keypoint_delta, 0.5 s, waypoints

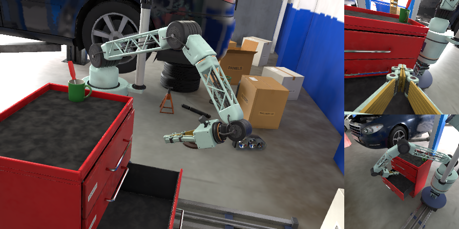R 75 691 1219, -78 46 42, 44 -6 89, 0. Camera 1189, 5 42 91, 99 -13 0

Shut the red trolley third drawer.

R611643489511537450503539453
